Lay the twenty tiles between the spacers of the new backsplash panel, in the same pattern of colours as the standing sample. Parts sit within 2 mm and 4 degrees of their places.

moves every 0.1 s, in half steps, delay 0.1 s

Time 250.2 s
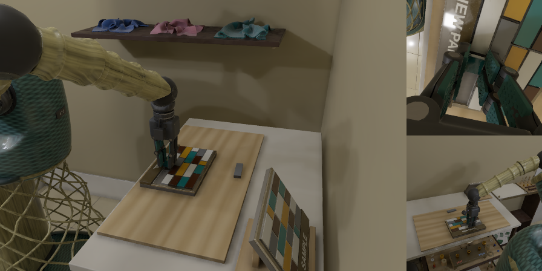C527 R473633482500600500596500471022e423521387

R502510500
R500506500
hold
R500500500500500500513
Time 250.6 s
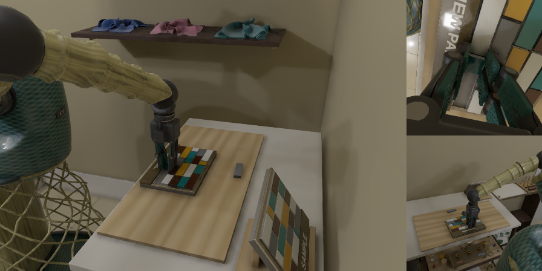C527 R473635482500600500596500471022e424522387

hold
R500500500
hold
hold
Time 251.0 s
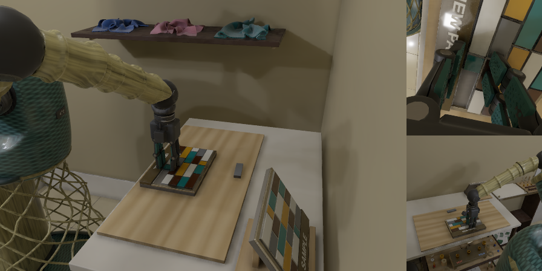C527 R473635482500600500596500471035e424522387

hold
R500484500
R502470502e491492496
R519474502e498496500
R541486502500498500500e510502510
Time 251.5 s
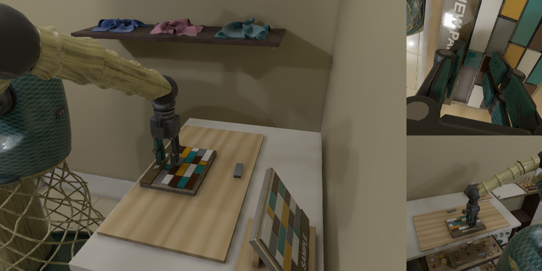C527 R474631482500600500596500470035e423521387

R574496501498496500500e524512519
R600500502500496500500e536520527
R613500501500496500500e541522532
R613500501500494498500e542524536
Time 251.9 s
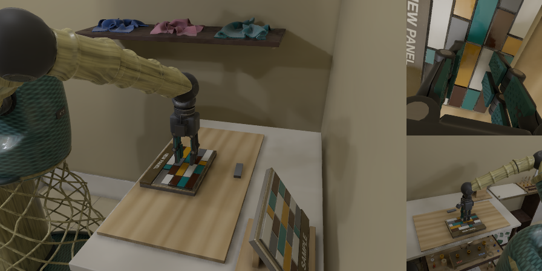C527 R491630482499600500596501473035e428523391

R613500503500494498500e543526540
R613500501500496498500e543528542
R609502502500496498500e542526542
R598502502500496498500e539528541
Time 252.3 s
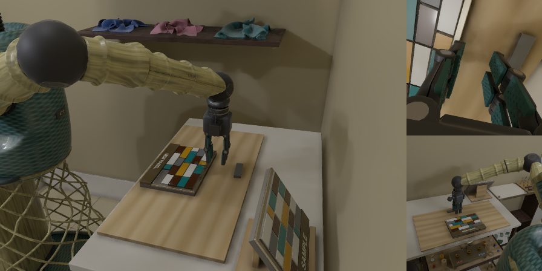C527 R516630482499600500597501476035e438529399

R574510501500496498500
R547520500
R522514499
hold
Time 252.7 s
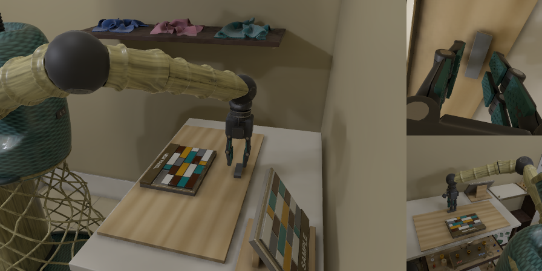C527 R530633481499600500598501479035e445535406

hold
hold
R500518500
R502536500
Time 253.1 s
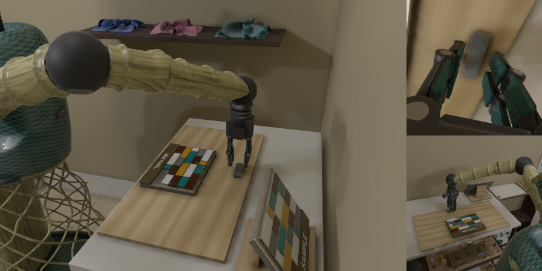C527 R530633481500600500598500479035e445535407

R502532500
R500516500
R498506500
hold
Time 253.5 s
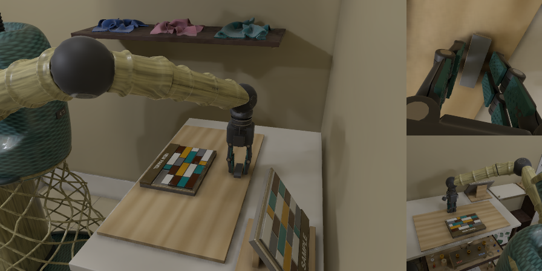C527 R531639481500600500598500479035e447537407

hold
R500500502500498500482
Re499504496
R498500500500500500500
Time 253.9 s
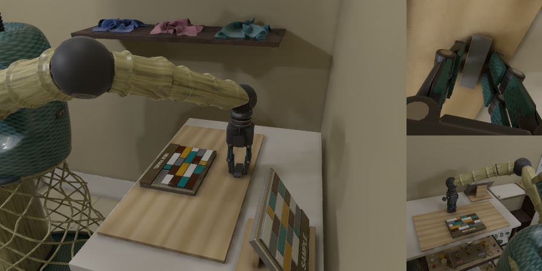C527 R531639481500600500598500479028e447538407

R500500500
R500500500
hold
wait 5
R500478498
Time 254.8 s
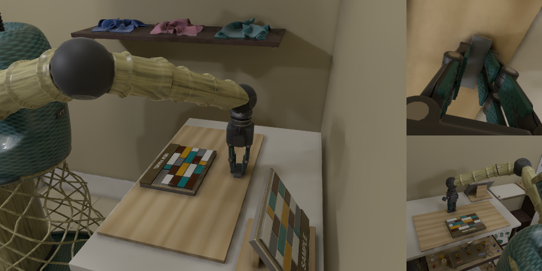C527 R531639481500600500598500479022e447538407

R496456499
R479454496e480476482
R456466493500502500500e473478469
R421484484500504500500e460474453
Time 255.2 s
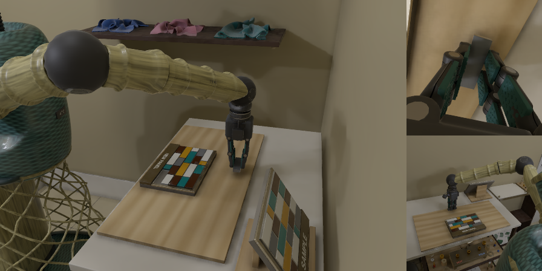C527 R529632481500600500598500479022e444534405

R393492477500506500500e447470442
R379496476500504502500e440470437
R377496477500504502500e440476439
R381500476498506502500e441480443
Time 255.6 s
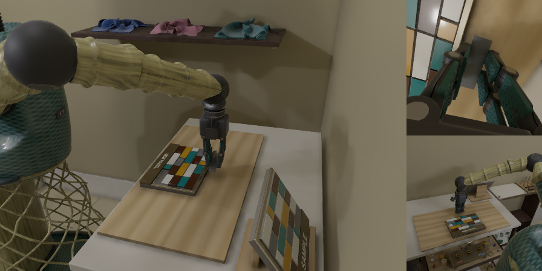C527 R507630477501600500597499476022e433528393

R381500478501506504500e440482447
R383498477501504504500e440484449
R392500480500504502500e445490452
R419510486e462498467
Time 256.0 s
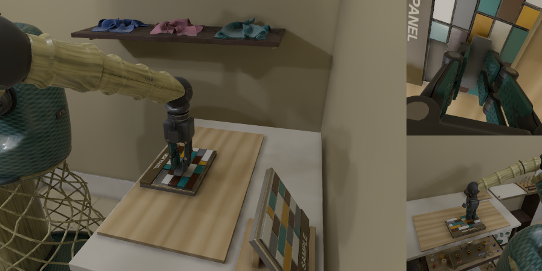C527 R482630472500600500596500472022e419523381

R449518490498502502500e482504483
R479514496
R494506499
hold
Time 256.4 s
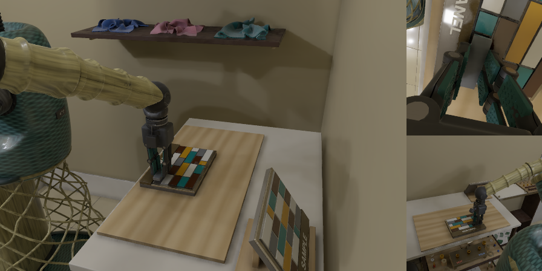C527 R469633470500600500596500471022e414523376

hold
hold
R500504502
R502508502
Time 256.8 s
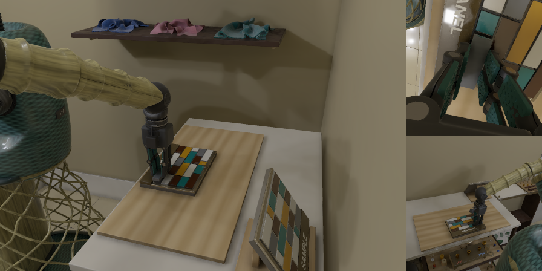C527 R469633470500600500596500471022e414524376

R502508502
R500506502
hold
R500502500500500500513
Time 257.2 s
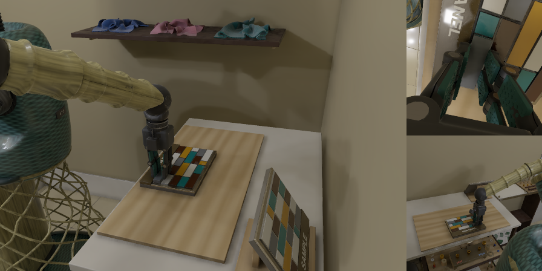C527 R469635470500600500596500471022e415524377

hold
hold
hold
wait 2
R500484500
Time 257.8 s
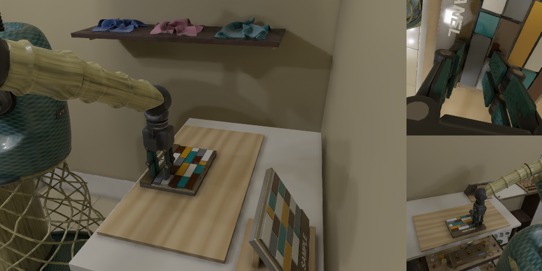C527 R469635470500600500596500471035e415524377

R500464500
R498436502e476480493
R498416502500502500540e467474490
R500404500500500500540e464466493
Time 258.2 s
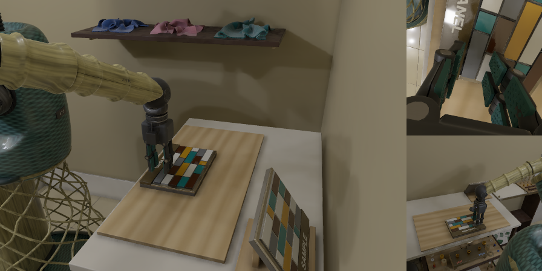C527 R469628470500600500596500471036e412521376

R500406500500500500540e467466497
R500406502500500500540e469470498
R500410502500500502540e469470500
R500412502e474472503
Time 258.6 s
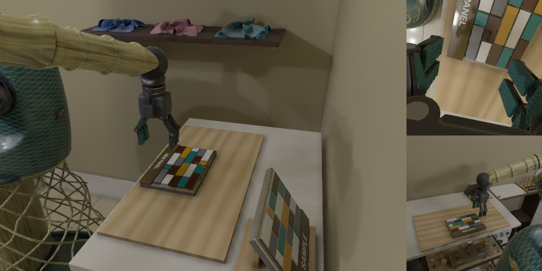C527 R469607470500600500596500470088e404514375

R502418502e476474503
R500440500e484480503
R500462500e490488502
R502482502e496494503
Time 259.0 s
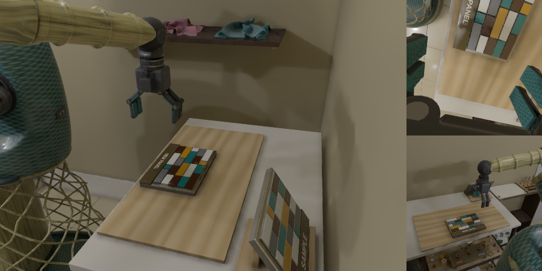C527 R469590470500600500595500470112e398509375

Re500500502
hold
hold
hold
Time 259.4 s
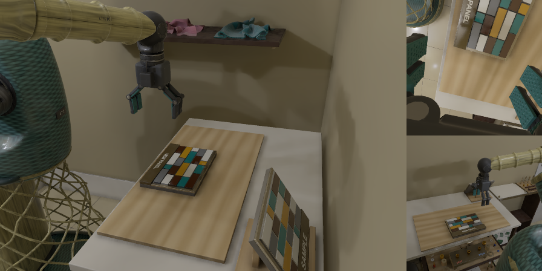C527 R469587470500600500595501470112e398508375

hold
hold
hold
hold
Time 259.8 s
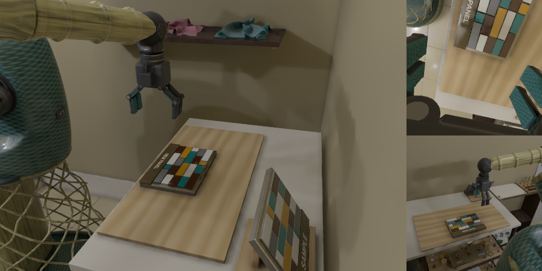C527 R469587470500600500595501470112e398508375

hold
hold
hold
hold
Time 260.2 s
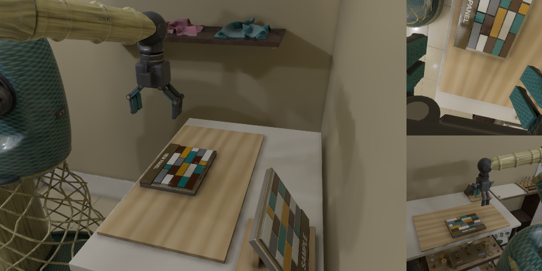C527 R469587470500600500595501470112e398508375

done
